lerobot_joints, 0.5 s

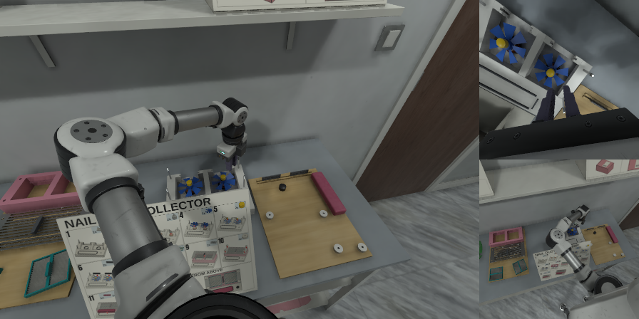R joints -32 105 106 94 80 75 76, 783 -102 126, 5 5 -100, 71 -70 0, 18. Torso joints 678. Base. Camera 250 -17 673, 70 -15 -70, -21 -98 0
{"j1.pos": -32.5, "j2.pos": 104.7, "j3.pos": 105.8, "j4.pos": 93.6, "j5.pos": 79.8, "j6.pos": 74.8, "j7.pos": 76.4, "grip.pos": 16, "t1.pos": 677.7, "forward.pos": 0.0, "left.pos": 0.0, "turn_left.pos": 0.0}

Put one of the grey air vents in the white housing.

{"j1.pos": -22.0, "j2.pos": 103.2, "j3.pos": 107.0, "j4.pos": 87.4, "j5.pos": 77.1, "j6.pos": 75.6, "j7.pos": 51.4, "grip.pos": 16, "t1.pos": 677.7, "forward.pos": -0.1, "left.pos": 0.0, "turn_left.pos": 0.0}
